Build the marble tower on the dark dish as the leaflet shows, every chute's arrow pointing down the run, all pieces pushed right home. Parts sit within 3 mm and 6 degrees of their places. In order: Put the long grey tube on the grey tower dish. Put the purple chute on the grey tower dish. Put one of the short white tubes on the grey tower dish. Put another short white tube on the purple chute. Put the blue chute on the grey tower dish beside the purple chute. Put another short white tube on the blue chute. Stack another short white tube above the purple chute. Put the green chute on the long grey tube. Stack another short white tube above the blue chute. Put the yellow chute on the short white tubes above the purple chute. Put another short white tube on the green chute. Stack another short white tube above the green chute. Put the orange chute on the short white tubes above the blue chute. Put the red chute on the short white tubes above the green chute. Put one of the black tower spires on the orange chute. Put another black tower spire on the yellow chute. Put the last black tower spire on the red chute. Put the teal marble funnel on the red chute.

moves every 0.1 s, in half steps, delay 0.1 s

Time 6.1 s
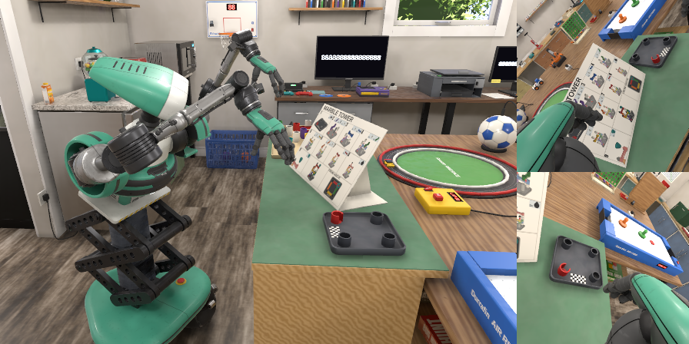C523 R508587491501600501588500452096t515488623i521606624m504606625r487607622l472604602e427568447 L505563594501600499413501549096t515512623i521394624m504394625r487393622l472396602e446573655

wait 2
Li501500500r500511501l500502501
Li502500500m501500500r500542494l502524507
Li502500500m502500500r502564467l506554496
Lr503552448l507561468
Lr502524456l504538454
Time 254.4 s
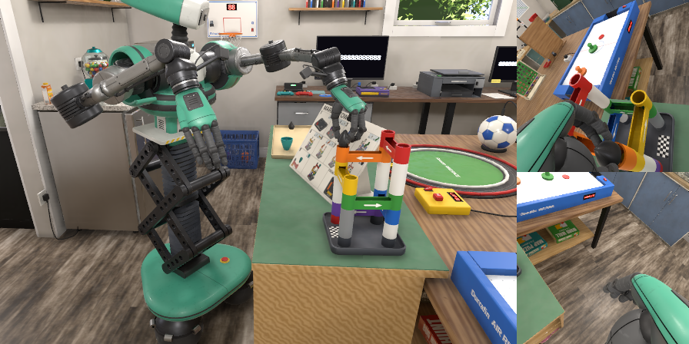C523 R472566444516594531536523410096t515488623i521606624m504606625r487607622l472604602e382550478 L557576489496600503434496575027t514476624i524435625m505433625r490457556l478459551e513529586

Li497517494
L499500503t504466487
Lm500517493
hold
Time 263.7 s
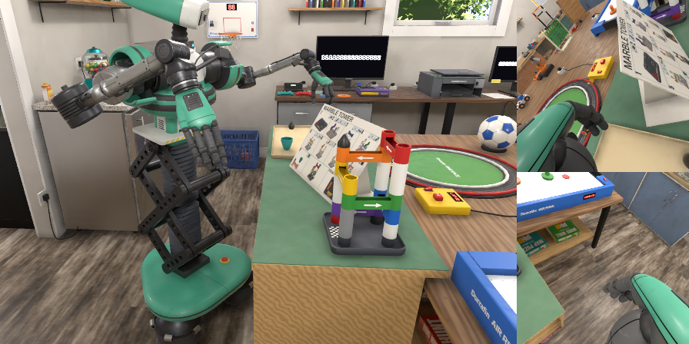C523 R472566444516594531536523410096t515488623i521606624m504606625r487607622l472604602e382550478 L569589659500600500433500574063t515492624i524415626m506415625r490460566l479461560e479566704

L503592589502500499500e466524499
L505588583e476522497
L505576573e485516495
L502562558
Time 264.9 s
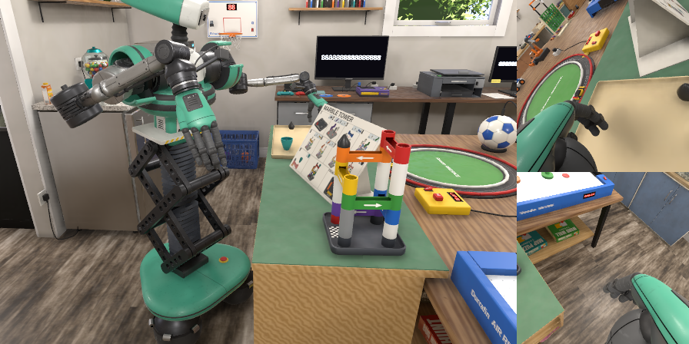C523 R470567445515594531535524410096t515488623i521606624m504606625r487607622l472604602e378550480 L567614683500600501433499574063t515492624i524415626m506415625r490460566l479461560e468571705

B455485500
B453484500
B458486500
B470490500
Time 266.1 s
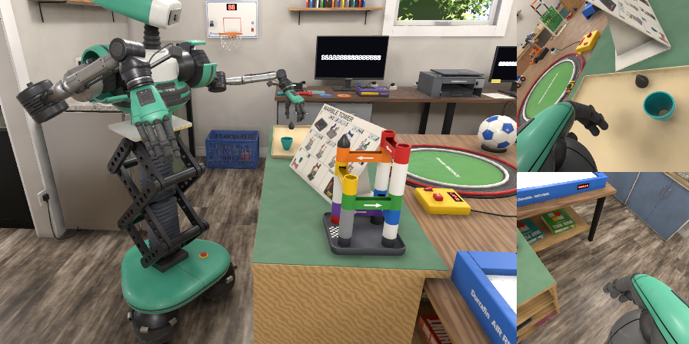C523 R445566454516594531536523410096t515488623i521606624m504606625r487607622l472604602e355549488 L542610695501600501431500572063t515492624i524415626m506415625r490460566l479461560e445570714

L506490578500476500500
L504502600500470500500e491500501
L503512613500466500500e497504499
L504520615500464500500e502502499
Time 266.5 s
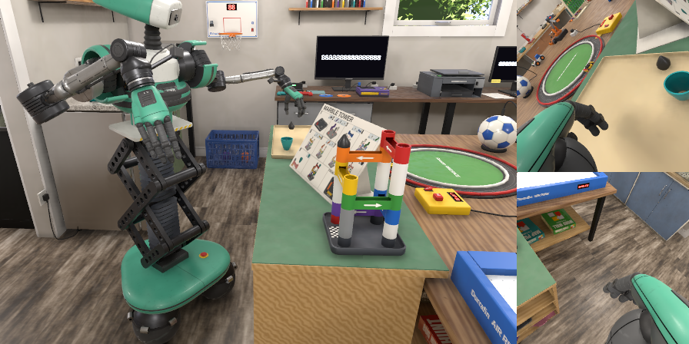C523 R445566454516594531536523410096t515488623i521606624m504606625r487607622l472604602e355550488 L543610715500600501417500556063t515492624i524415626m506415625r490460566l479461560e444570714

L505526614502464499500e510498501
L504532612502466499500e516498499
L503536610502466499500
L503536603503468501500
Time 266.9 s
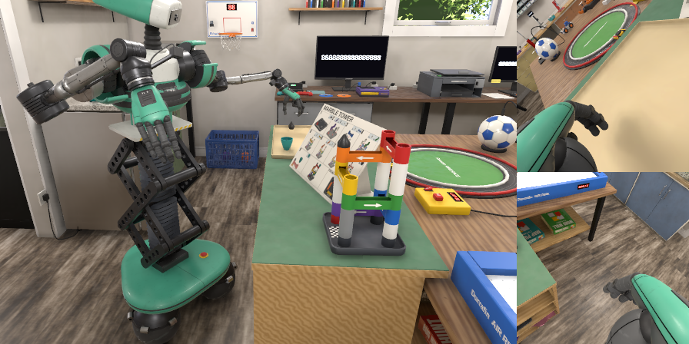C523 R445566454516594531536523410096t515488623i521606624m504606625r487607622l472604602e355550488 L544617740500600500405500532063t515492624i524415626m506415625r490460566l479461560e447570713

L506534592503472501500
L504526572502478499500
L504518550502484499500
L503510527
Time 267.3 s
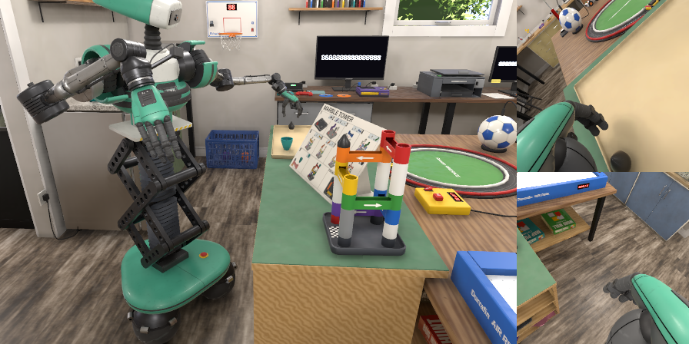C523 R445566454516594531536523410096t515488623i521606624m504606625r487607622l472604602e355550488 L544623756500600500401500515063t515492624i524415626m506415625r490460566l479461560e455568712

R500500500
hold
hold
hold
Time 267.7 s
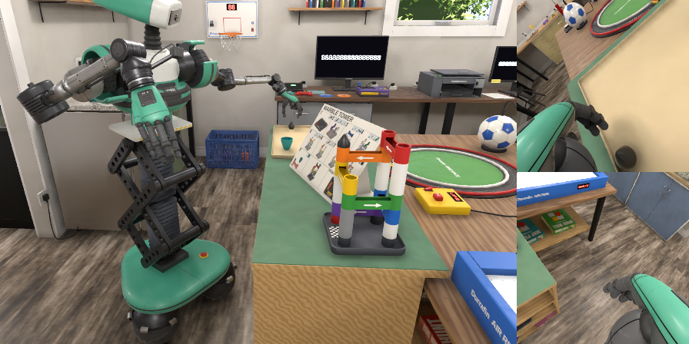C523 R445566454516594531536523410096t515488623i521606624m504606625r487607622l472604602e355550488 L544624757500600501401500515063t515492624i524415626m506415625r490460566l479461560e456568712

hold
hold
L503500501
hold
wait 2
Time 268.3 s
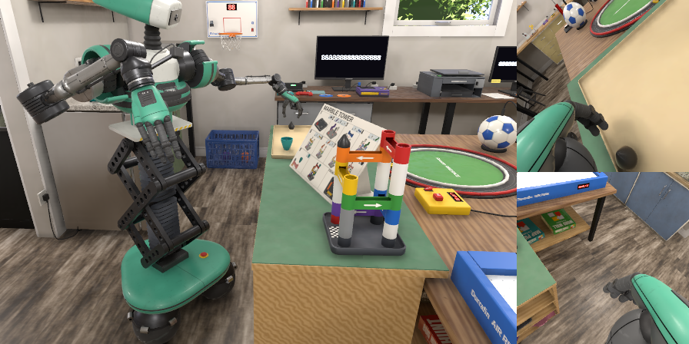C523 R445566454516594531536523410096t515488623i521606624m504606625r487607622l472604602e355550488 L545624757500600501401500515063t515492624i524415626m506415625r490460566l479461560e456568712

L499522498t500495500i499505500m500505500
L501544497503500501500t500489500i499511500m500511500
L502552499t500488500i500512500m500512500
L502550499t500489500i500512500m500512500
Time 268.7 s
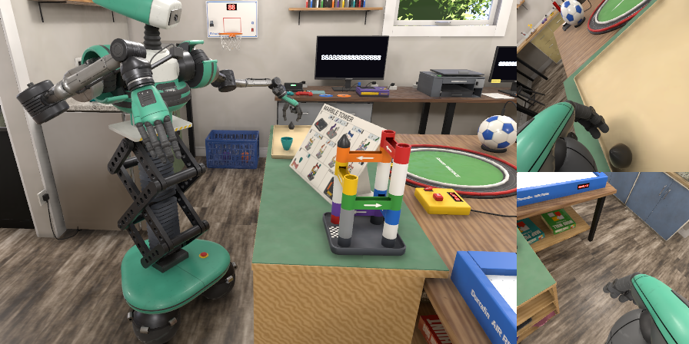C523 R445566454516594531536523410096t515488623i521606624m504606625r487607622l472604602e355550488 L544631757500600502401499515044t515483625i524424626m506424625r490460566l479461560e458570710

L502542499t500490500i500512500m500512500
L500530500t500490500i500506500m500505500
L500516500t500497500i500501500m500505500
Lt501486496i499507498m500506498r500500499l500499499
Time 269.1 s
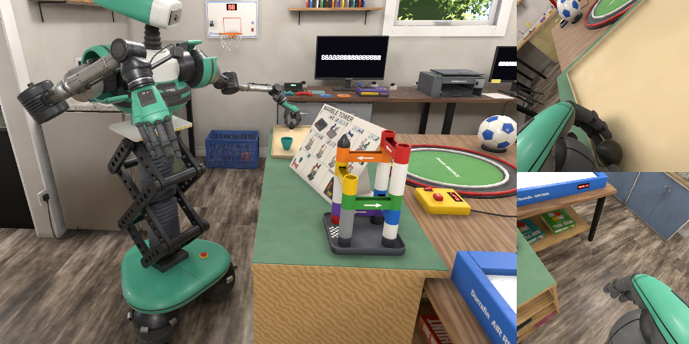C523 R445566454516594531536523410096t515488623i521606624m504606625r487607622l472604602e355550488 L545638757500600502401500515031t515477625i524432626m506432626r490460566l479461560e461572708

Lt503471490i498516495m500514494r500500497l501500498
Lt505459482i497522492m499519491l501500497
Lr500500497l501499497
Lt505459482i497522492m499520491r500500497l501499497
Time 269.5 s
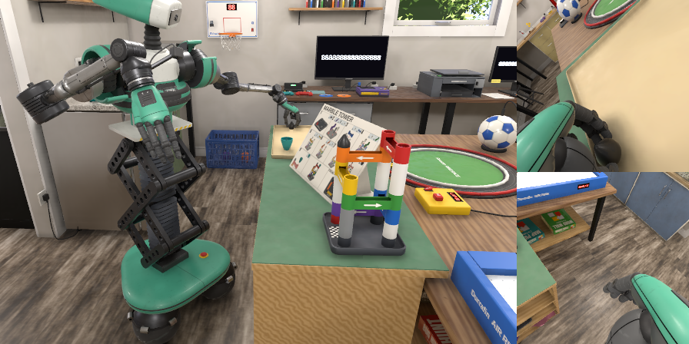C523 R445566454516594531536523410096t515488623i521606624m504606625r487607622l472604602e355550488 L545638757500600502401500515027t515475624i524433625m505433625r490460563l479461557e461572708

L498498501r500500497
L498482501r500500497l500500498
L501460497t504463484i496521493m500518492r500500497l500500498
L501434480t504466487i496519494m500517493l500500498
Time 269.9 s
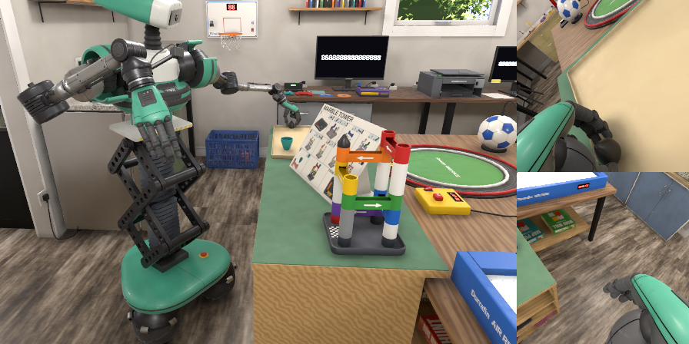C523 R445566454516594531536523410096t515488623i521606624m504606625r487607622l472604602e355550488 L545634757500600502401500515027t515475624i525433625m506433625r490460559l479460554e459571710

L501416458t504469489i497518495m500515494r500499498l500499498
L502410434t504471490i498517495r500499498
L504410416t503473491i498516495m499514495l500499499
L505412406t503475492i497515496m499513496r499499499l500499499
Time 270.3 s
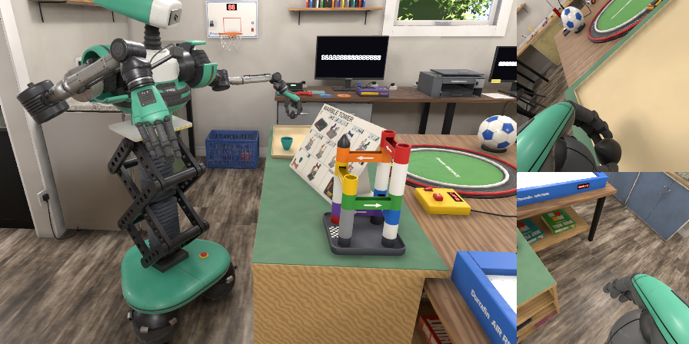C523 R445566454516594531536523410096t515488623i521606624m504606625r487607622l472604602e355550488 L546615744501600503401500515027t515476624i525433626m506433625r490459557l479459552e446568714

L504416401498498501500t503476493i497514496m499512496e472488509
L506420400r499499499
L506422400r500499499
L507422397
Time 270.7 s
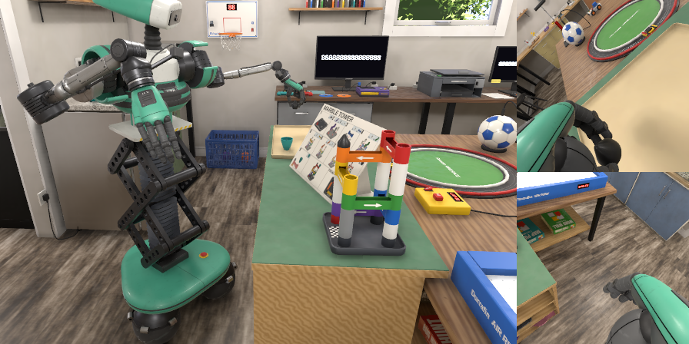C523 R445566454516594531536523410096t515488623i521606624m504606625r487607622l472604602e355550488 L547597722501600503401500514028t515476624i524433626m505434625r490458556l478458551e441564716

L506424396t503471490i497516494m500514494e517482503
L506426396t503468489i497517494m500515494r500499500e524486501
L507426395t504467488i497518494e533484500
L506430393t504464486i498520494m500517493e542478499
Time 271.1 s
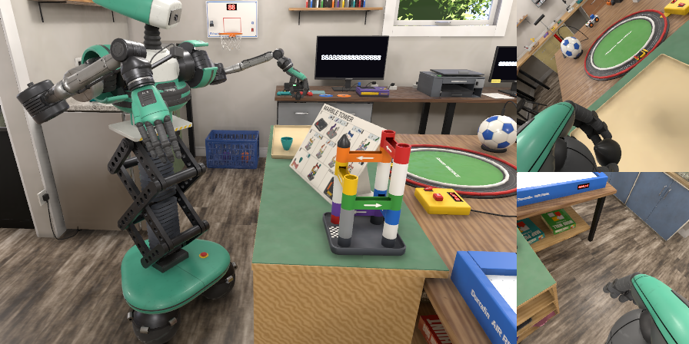C523 R445566454516594530536523410096t515488623i521606624m504606625r487607622l472604602e355549488 L549581698501600502401501514027t515476624i523433625m505434625r490457556l478458551e446560717

L505432394t504463485i498520493e550474496
L505434399e555474493
L505440406t504465487m500516493e557474489
L504452423t504468488i497518494m500515493
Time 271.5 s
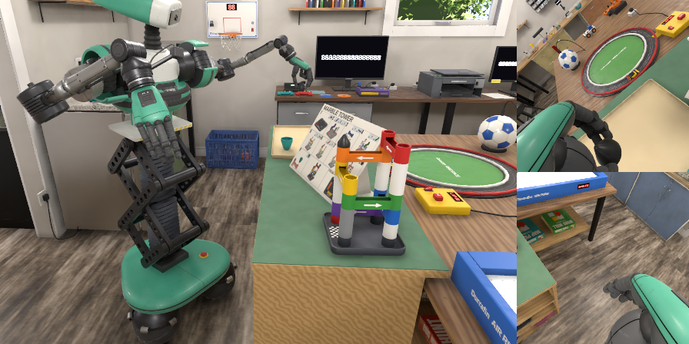C523 R445566454516594531536523410096t515488623i521606624m504606625r487607622l472604602e355549488 L550567676501600501401500514027t515476624i525434626m506434625r490457556l478458551e457555715

L503466446t504471490i497516495m499514494
L500482471t503473491i497514495m499513495
Lt503475493i497513496m499511496
Lt503476493
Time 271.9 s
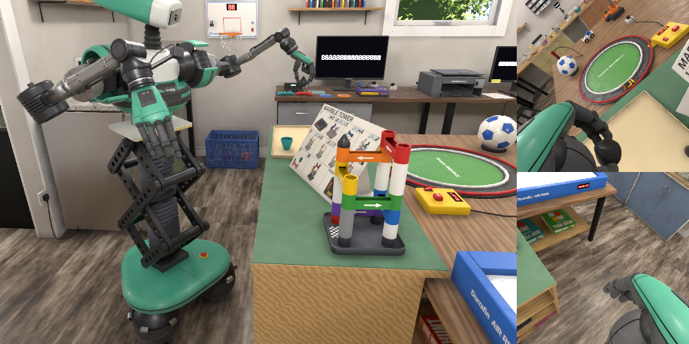C523 R445566454516594531536523410096t515488623i521606624m504606625r487607622l472604602e355549488 L550563668500600501401500515028t515476624i524434626m506434625r490457556l478458551e462552714

L501500502
hold
Lt504470490i497516495m500513495 B503497500
Lt504466487i497518494m500516493 B508491500
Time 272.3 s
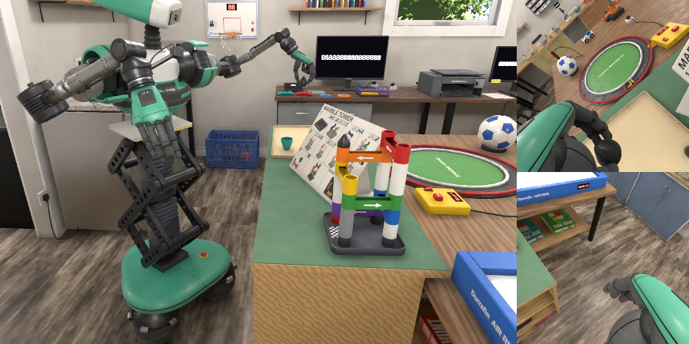C523 R445566454516594530536523409096t515488623i521606624m504606625r487607622l472604602e355549488 L550563668500600501401500515028t515476624i524434626m506434625r490457556l478458551e462552713

L499498496500498500500t504464487i497519494 B513485500
Lt504464486i498519493m500517493 B518479500
B523473499
Lt504466487i497519494m499516493 B527468499
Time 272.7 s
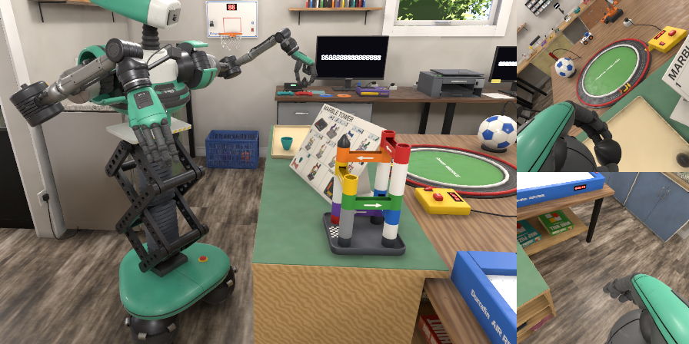C523 R445566442516594530535523409096t515488623i521606624m504606625r487607622l472604602e355549476 L550563656500600500401500514027t515476624i525434625m507434625r490457556l478458551e463552701

Lt504467488i497517494m499515493 B531464500
Lt504469489i497516495m499514494 B534459500
Lt504471490 B537455499
Lt504472491i497515495m499513495 B540453499
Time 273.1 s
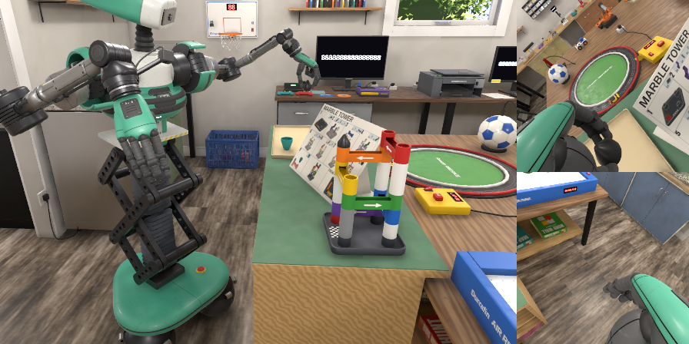C523 R445566419516594530535523409096t515488623i521606624m504606625r487607622l472604602e355549453 L551563633500600500401500514027t515476624i525434626m507434625r490457556l478458551e463552678

Lt504473491 B542451499
B543449499
Lm500512495 B544448499
B543449500
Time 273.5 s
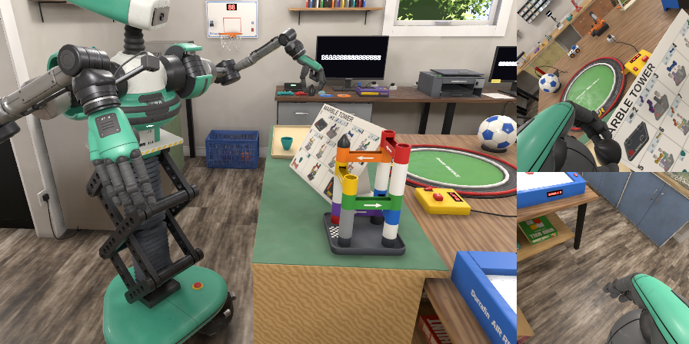C523 R446566389516594530535523409096t515488623i521606624m504606625r487607622l472604602e356549424 L552563603500600501401500514028t515476624i524433626m506434625r490457556l478458551e464552649

Lt503468489i497517494m500514494 B542450500
Lt504467488i497518494m499515494 B541452499
B539455499
B535459499
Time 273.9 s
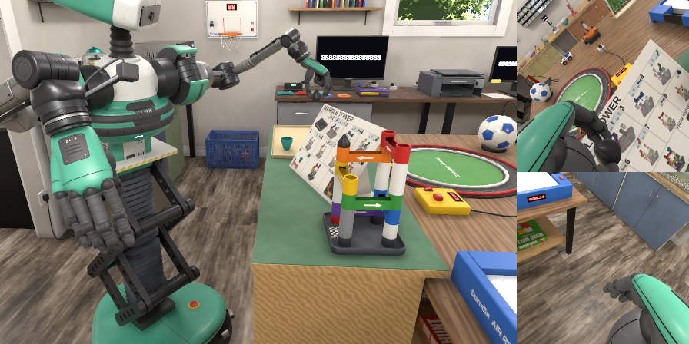C523 R446566361516594531535524409096t515488623i521606624m504606625r487607622l472604602e356549397 L552563575500600501401500515027t515476624i523433626m505434625r490457556l478458551e465552622

B532462499
Lt503467488 B528466500
B524472500
B519478500
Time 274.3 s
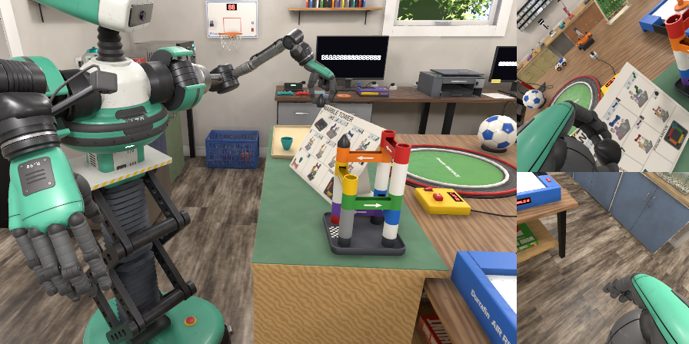C523 R446566342516594531535524409096t515488623i521606624m504606625r487607622l472604602e356549378 L552563555500600501401500515027t515476624i523433626m505434625r490457556l478458551e465552602

B514484500
B509490500
hold
hold
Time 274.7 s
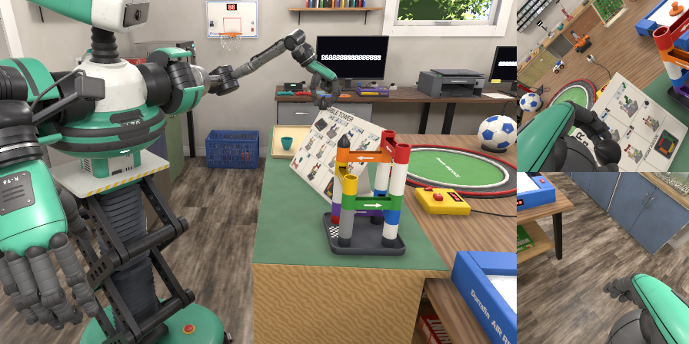C523 R446566335516594531535524409096t515488623i521606624m504606625r487607622l472604602e356549371 L553563548500600501401500515027t515476624i523433626m505434625r490457556l478458551e466552596

hold
hold
hold
hold
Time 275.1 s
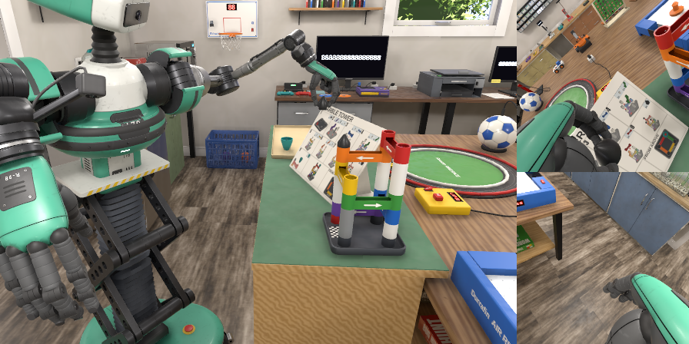C523 R446566336516594530535523409096t515488623i521606624m504606625r487607622l472604602e356549371 L553563549500600501401500515027t515476624i523433626m505434625r490457556l478458551e466552596

hold
hold
L500486486
L501474466
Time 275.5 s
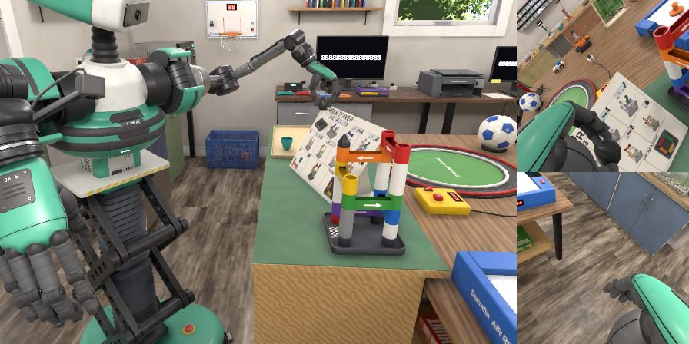C523 R446566336516594530535523409096t515488623i521606624m504606625r487607622l472604602e356549371 L553562548500600500401500515027t515476624i523433626m505434625r490457556l478458551e466551595

L504472433
L506476403
L507484383
L507492373t502468488m501515494
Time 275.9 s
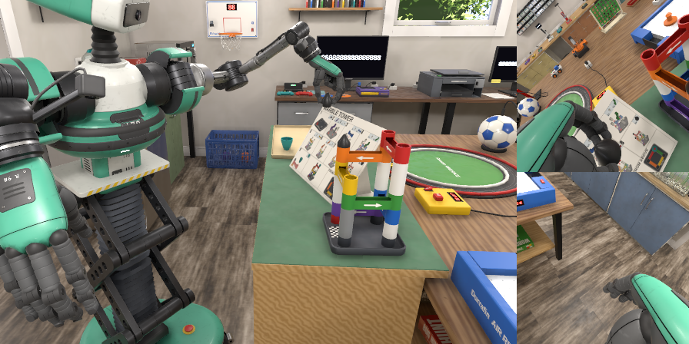C523 R446566336516594530535523409096t515488623i521606624m504606625r487607622l472604602e356549371 L554557528500600501401500515027t515476624i523433626m505434625r490457556l478458551e478545590

L508498370
L507502369
L505508370
L506514371499502498500
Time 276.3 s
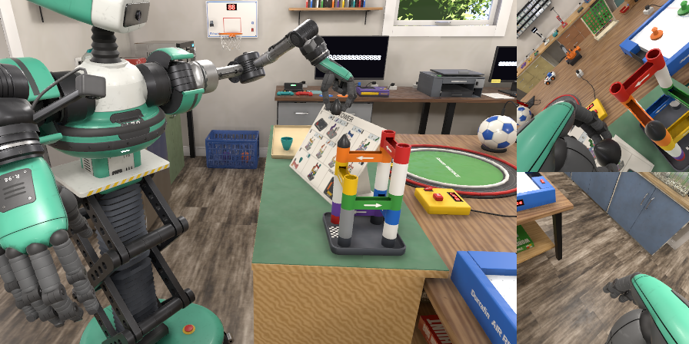C523 R446566336516594530535523409096t515488623i521606624m504606625r487607622l472604602e356549371 L555558499499600500401499515027t514476624i524434626m507434625r490457556l478458551e494537575

Re500500500 L507528376e551470421
L507542380
L506548389t504469489i498517494
L505552399
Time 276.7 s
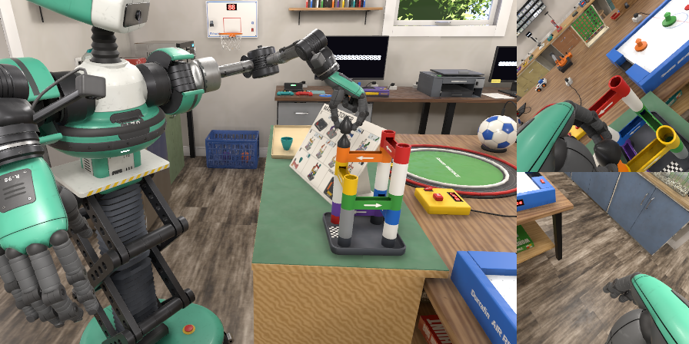C523 R446566336516594530535523409096t515488623i521606624m504606625r487607622l472604602e356549371 L556567473499600500401499516027t514476624i524434625m507434625r490457556l478458551e504532557

L505542420
L503532443
L503516472
L500504493
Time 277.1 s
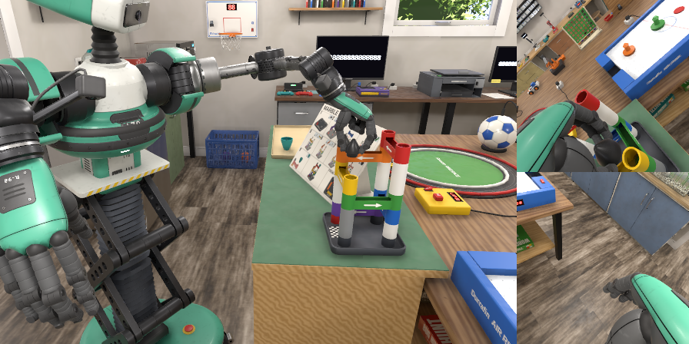C523 R446566336516594530535523409096t515488623i521606624m504606625r487607622l472604602e356549371 L557574459499600500401499516027t514476624i524434625m507434625r490457556l478458551e508532546

hold
Lt505469490i497516495m499515494
hold
hold
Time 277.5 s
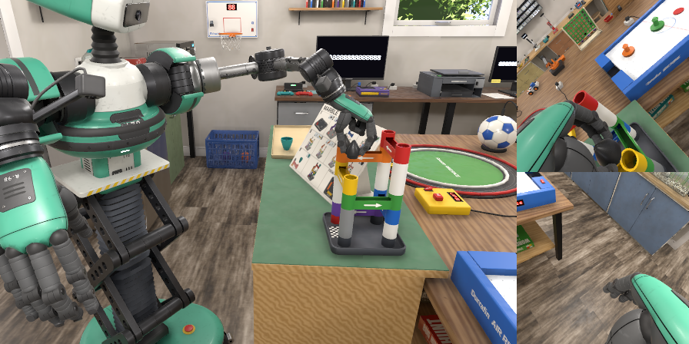C523 R446566336516594530535523409096t515488623i521606624m504606625r487607622l472604602e356549371 L557574459500600500401500516027t514476624i524434625m507434625r490457556l478458551e508532546

L500520500499500498500t505470490i497516495m499514494
L500540500499500496500t504471490i497515495m499513494
L502550499499500496500t504472491e501512504
L502548499t504470490e499506503
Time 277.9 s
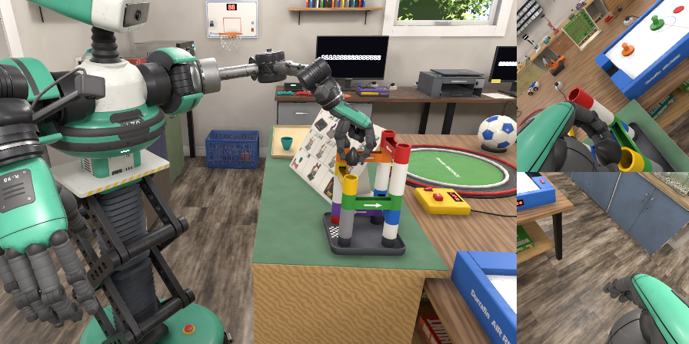C523 R446566336516594530535523409096t515488623i521606624m504606625r487607622l472604602e356550371 L557581459502600499401502516028t515476624i524434626m506434625r490457556l478458551e508534546

L500538500499500498500t504467488i498517494m499515494
L498528501t504466487i498518494
L498526501t504465487m499516493
L502516499i497518494
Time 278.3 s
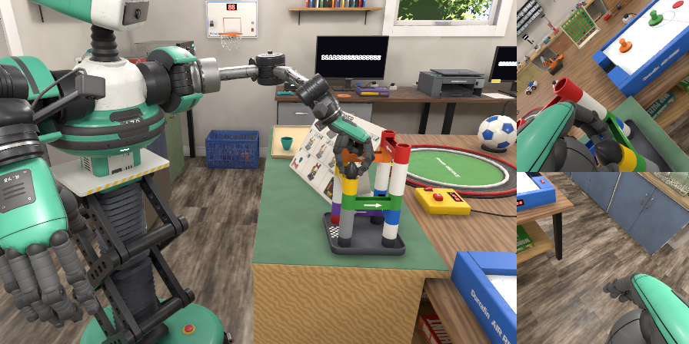C523 R446566336516594530535523409096t515488623i521606624m504606625r487607622l472604602e356549372 L557588459503600499401503516027t515476624i525434625m506434625r490457556l478458551e508536547

L500512500t504466488
L500510500t504467488m500515494
Lt504469489i497517494m500514494
hold
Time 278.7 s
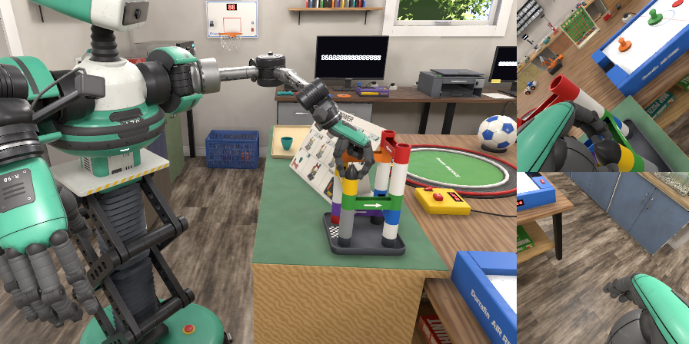C523 R446566336516594530535523409096t515488623i521606624m504606625r487607622l472604602e356549372 L557590459503600499401503516027t515476624i524434625m506434625r490457556l478458551e508536546

hold
Lt503475493i498513496m500511496
L498504501t501491498i499504499m500504499
Lt500501500i500499500m500499500
L500502500i500499500m500499500
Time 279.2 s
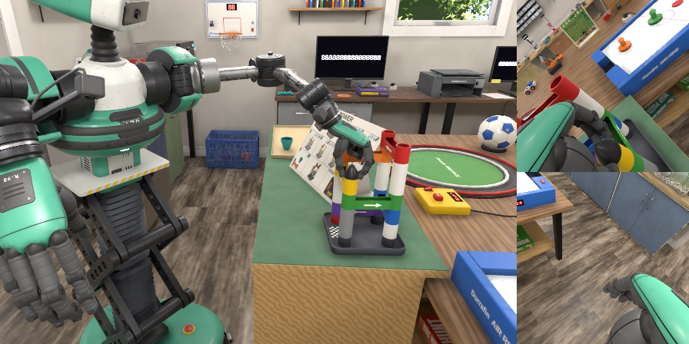C523 R446566336516594530535523409096t515488623i521606624m504606625r487607622l472604602e356549372 L557590459503600499401503516030t515477624i524432626m506433625r490457556l478458551e508537547

L500500500t500502500i500499500m500499500
L499496503t500502500i500498500m500498500
L498486508t500505500i500494500m500494500r500501501l500501501
L498474516500498500500t500509500i500489500m500489500r500500503l500500503
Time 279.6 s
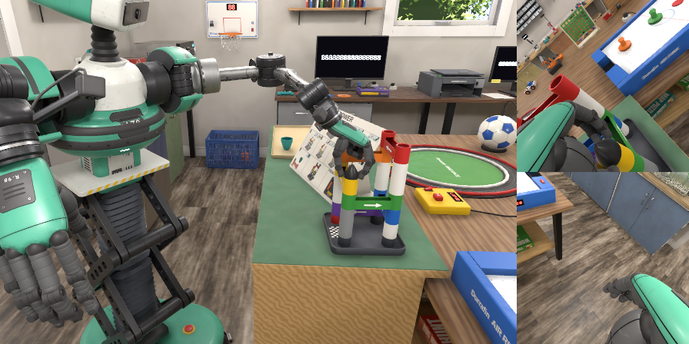C523 R446566336516594530535523409096t515488623i521606624m504606625r487607622l472604602e356549372 L557589460503600499401503516036t515480624i524429626m506430625r490457556l478459551e508536547

L498466526t500512500i500486500m500485500r500502506l500501503
L497460535500498500500i499488500m500488500r500501503l501502506
L498454547500498500500r500503504
L498446559501496502500r500502504l500500503
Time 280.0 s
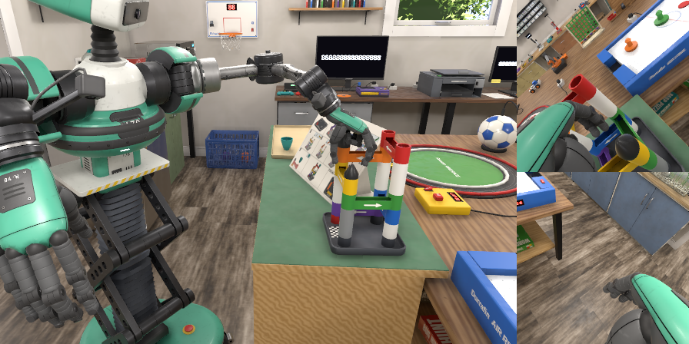C523 R446566336516594530535523409096t515488623i521606624m504606625r487607622l472604602e356549372 L557580467503600499401503515062t515492624i524415626m506415625r490459561l479461557e506535554

L496440570501496502500l500500502
L495438583500496500500
L495448601500494500500r500499501
L493462617501494502500r500499501
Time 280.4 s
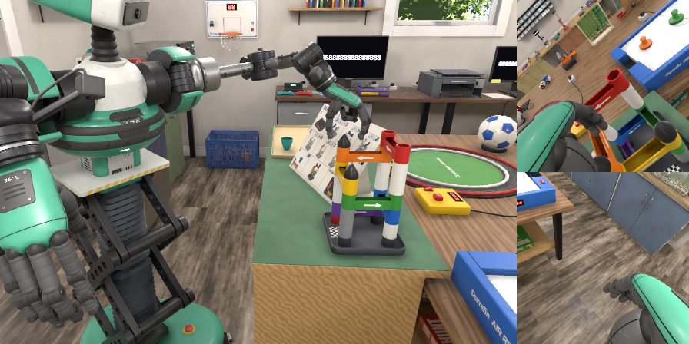C523 R446566336516594531535523409096t515488623i521606624m504606625r487607622l472604602e356549372 L556568485503600499401503511063t515492624i523414626m506414625r490461565l478461559e499535568

L493480627501494502500
L491494633501492502500
L491500633501492502500e426538573
Re502508499 L491502633501492502500e425544561
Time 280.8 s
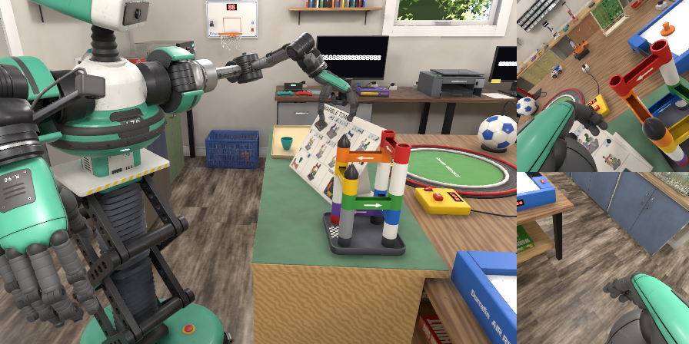C523 R446566336516594530535523409096t515488623i521606624m504606625r487607622l472604602e356549371 L555565514503600499400503505063t515492624i523414626m506414625r490460566l478461559e484541585

L493504631501492502500
L493502631499494503500
L491508633501494502500
L491508633501492502500e431534526
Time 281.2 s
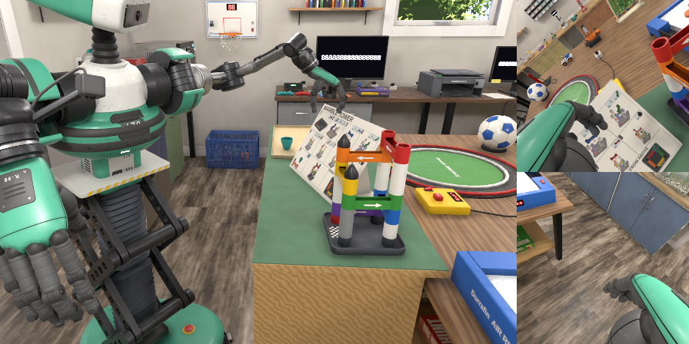C523 R446566336516594530535523409096t515488623i521606624m504606625r487607622l472604602e356550371 L553566543502600500400502500063t515492624i523414626m506414625r490460566l478461559e467549595

L493508631501492502500e440532518
L493508631500492500500e442526514
L491510633500492500500e449524510
L491510633501492502500
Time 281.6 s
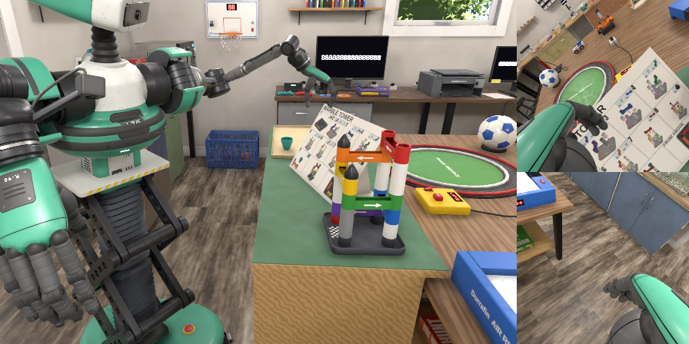C523 R446566336516594530535523409096t515488623i521606624m504606625r487607622l472604602e356550371 L551568573502600500400502494063t515492624i523414626m506414625r490460566l478461559e454556599

L493510631501492502500
L493510631502492499500
L491512633502492499500e484508501
L490512631501492502500e494508499
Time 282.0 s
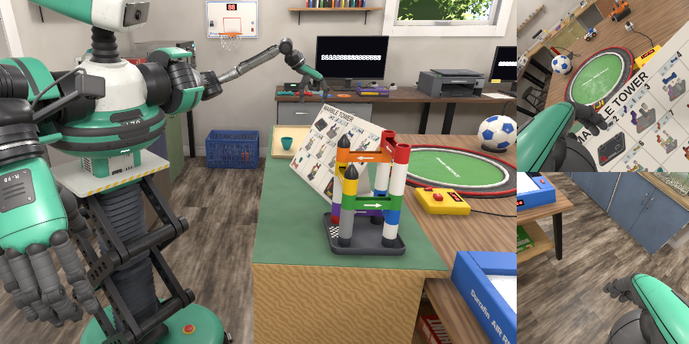C523 R446566336516594530535523409096t515488623i521606624m504606625r487607622l472604602e356550371 L550570602501600500401501488063t515492624i523414626m506414625r490460566l478461559e448558600

L492512630500494500500
L493520624500494500500
L496552599503494501500
L498588566503496501500
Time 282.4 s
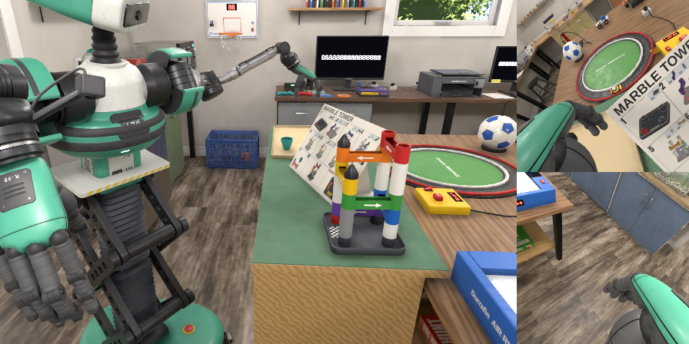C523 R446566336516594530535523409096t515488623i521606624m504606625r487607622l472604602e356550371 L548576628500600500401500484063t515492624i523414626m506414625r490460566l478461559e449557600

L499614546502496499500
L500622536e493540490
L499608527502498499500
L500590522
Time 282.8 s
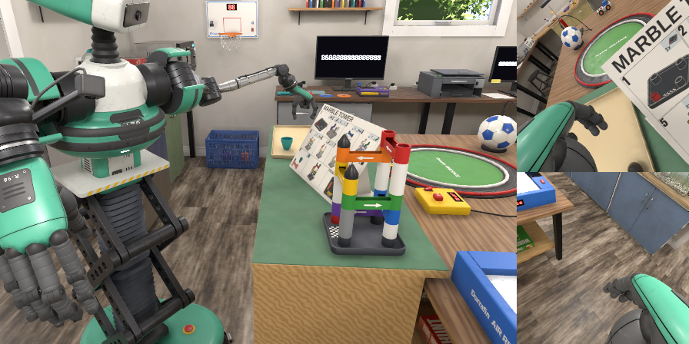C523 R446566336516594530535523409096t515488623i521606624m504606625r487607622l472604602e356550371 L547601638500600501402500482063t515492624i523414626m506414625r490460566l478461559e448564598

L499582520
L499580520500498500500
L499580520
L500574519
